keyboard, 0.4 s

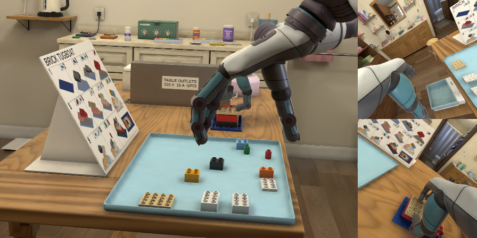R 164 383 1798, -1 100 2, -100 -2 9, 29, tips 24 24 135, 24 92 136, 9 55 80. L 113 222 894, 0 100 0, 100 0 7, 119, tips 22 14 152, 30 -130 154, 6 -130 154. Base. Camera 438, 1 23 97, 100 -4 0

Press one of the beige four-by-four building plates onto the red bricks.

R> f17 x14 thumb -1 1 0 middle 0 1 -2
